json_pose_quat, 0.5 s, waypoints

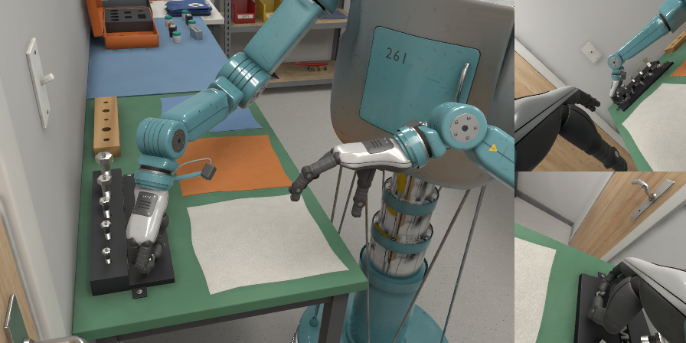R 594 -213 832, 0 0 -100, 91 42 0, 2, tips 18 34 106, 18 58 107, 6 44 64. L 407 10 983, 32 -27 -91, -69 59 -42, 96, tips 15 12 123, 21 -106 124, 4 -106 125. Base. Camera 971 323 1430, -66 -54 -53, -65 76 4
{"right": {"position": [0.594, -0.213, 0.832], "rotation": [0.000, 0.537, 0.844, -0.002], "gripper": 0.002, "thumb": [0.018, 0.034, 0.106], "index": [0.018, 0.058, 0.107], "middle": [0.006, 0.044, 0.064]}, "left": {"position": [0.407, 0.010, 0.983], "rotation": [0.088, -0.411, 0.886, -0.195], "gripper": 0.096, "thumb": [0.015, 0.012, 0.123], "index": [0.021, -0.106, 0.124], "middle": [0.004, -0.106, 0.125]}, "base": [0.000, 0.000, 0.000]}

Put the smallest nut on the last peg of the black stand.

{"right": {"position": [0.594, -0.213, 0.830], "gripper": 0.000, "thumb": [0.017, 0.035, 0.105], "index": [0.019, 0.057, 0.107]}}
